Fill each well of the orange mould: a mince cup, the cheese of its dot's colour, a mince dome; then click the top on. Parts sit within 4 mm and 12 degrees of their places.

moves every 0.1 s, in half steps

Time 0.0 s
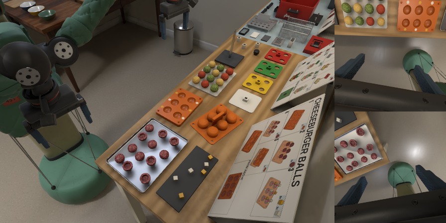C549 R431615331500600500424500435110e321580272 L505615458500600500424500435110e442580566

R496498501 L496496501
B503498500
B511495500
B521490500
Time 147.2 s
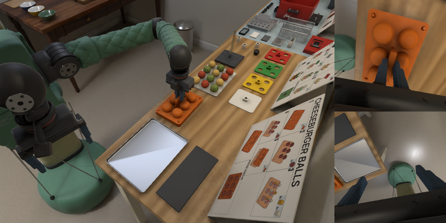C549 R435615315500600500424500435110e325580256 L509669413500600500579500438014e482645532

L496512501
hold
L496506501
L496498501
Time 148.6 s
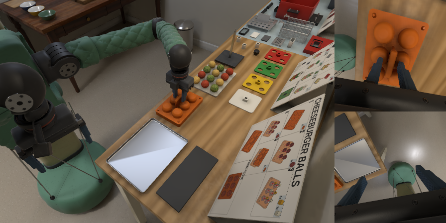C549 R434615315500600500424500435110e324580256 L509668413500600500579500438034e482645532

L498482500
L498460500
L496434501
L492414502
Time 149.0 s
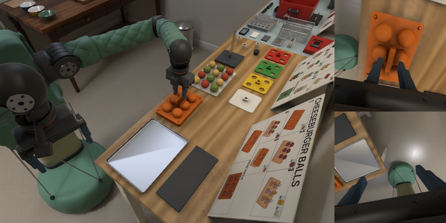C549 R435615315500600500424500435110e325580256 L509661413500600500579500438034e482641531

L484400500
L471392501
L451402502
L431416503
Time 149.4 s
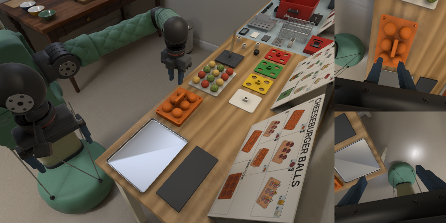C549 R435615315500600500424500435110e325580256 L503641413500600500579500438034e483629530

L420438503
L423458505
L437474503e502494500
L457484502e503496495
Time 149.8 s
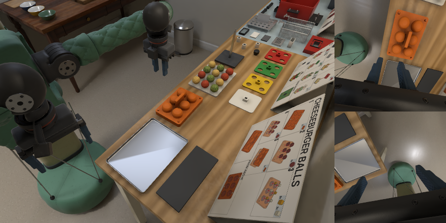C549 R435615315500600500424500435110e325580256 L489631414501600500579500438034e483625530

L477494500e502496500
L490494500
hold
hold
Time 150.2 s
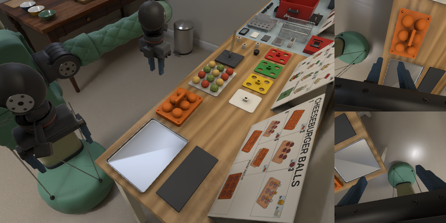C549 R435615315500600500424500435110e325580256 L486631414500600500579500438034e483624530

hold
hold
hold
hold
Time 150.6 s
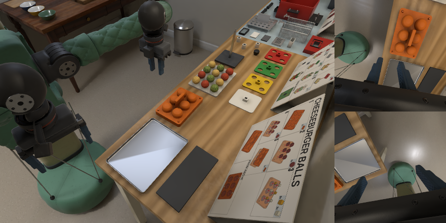C549 R435615315500600500424500435110e325580256 L486631414500600500579500438034e483624530

hold
hold
hold
hold
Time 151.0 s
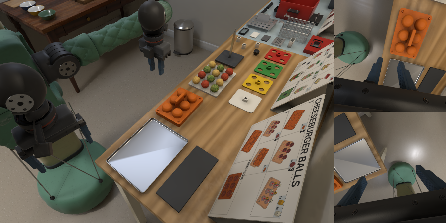C549 R435615315500600500424500435110e325580256 L486631414500600500579500438034e483624530

done
